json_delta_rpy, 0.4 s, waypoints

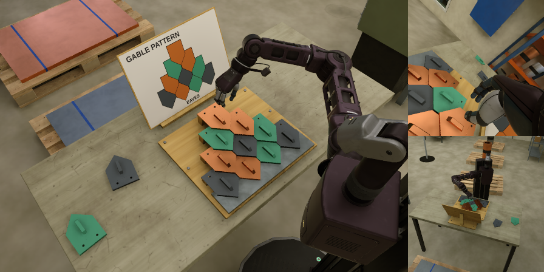R 445 -324 191, 4 3 -100, 53 85 5, 25, tips 13 20 105, 20 58 106, 5 58 105, -8 34 55, -18 33 50. Base. Camera 234 417 1055, 22 -54 -81, -94 -35 -2

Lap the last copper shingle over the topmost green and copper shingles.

{"done": true}
